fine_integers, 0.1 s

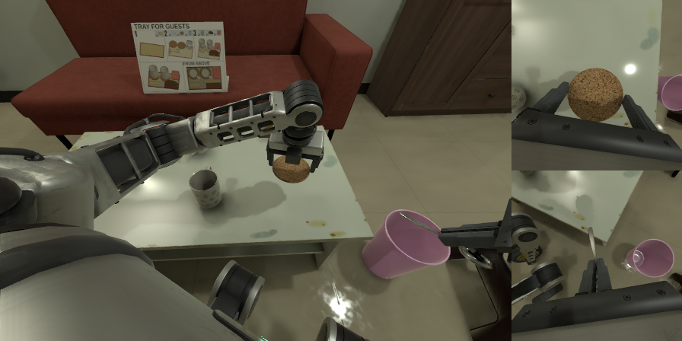R 391 -191 175, 15 43 -89, 94 -34 0, 4. L 472 124 125, 25 5 -97, 25 -97 1, 99. Base. Head 28 48. Camera 109 37 501, 59 32 -74, 47 -88 0
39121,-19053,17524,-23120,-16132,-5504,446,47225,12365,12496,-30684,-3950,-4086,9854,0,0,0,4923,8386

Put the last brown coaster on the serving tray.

39119,-19053,17541,-23130,-16139,-5498,0,46039,18792,12481,-30575,-4118,-4034,9381,-1,2,2,4902,8385
